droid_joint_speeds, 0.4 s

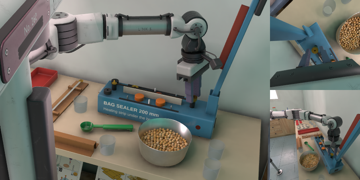R joints 11 88 87 69 -90 -84 45, 674 -485 111, -3 -14 -99, -82 57 -6, 33. Torso joints 611. Base. Camera -300 -310 710, 85 0 -52, 4 -100 7

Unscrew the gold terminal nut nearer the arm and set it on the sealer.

[0.00, 0.00, 0.00, 0.00, 0.00, 0.00, 0.00, 1.00, 0.000, 0.000, 0.000, 0.000]
